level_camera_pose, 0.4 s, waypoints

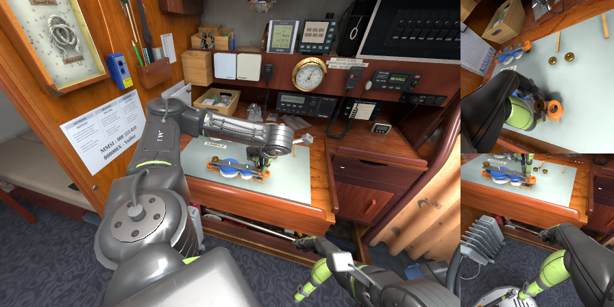R 154 464 166, -51 86 5, 29 12 95, 96, tips 15 -12 123, 21 106 124, 4 106 125, -13 107 122, -28 104 102. L 112 459 494, -1 100 2, 25 2 -97, 16, tips 16 -31 124, 23 -62 125, 6 -63 125, -10 -42 57, -22 -40 52. Base. Head 59 38. Camera 528, 0 62 78, 100 0 0
R539616291449586505529512595096t500500500i500500500m500500500r500500500l500500500 L528615374499600502525502403016t500500500i500500500m500500500r500500500l500500500 B500500500 E500500

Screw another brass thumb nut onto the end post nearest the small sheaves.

R538616291449586505530512595096 L528615373499600501506502400001t502467485i498517494m499518492r500499500
